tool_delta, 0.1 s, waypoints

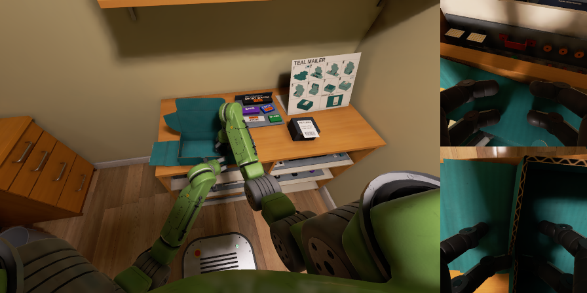R 32 690 465, -4 100 4, -99 -3 -14, 56, tips 18 -36 147, 18 36 147, -18 7 134, -18 -8 135. L -33 678 360, 10 79 61, -96 25 -16, 30, tips 18 23 131, 18 -23 130, -18 -22 130, -18 23 130. Base. Camera 1475, 0 82 57, 100 0 0

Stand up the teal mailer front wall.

R502499503500500500466t500520499i500484498m500491496r500510496 L499499501499499498501t500500500i500500500m500495502r500501500 B500500500
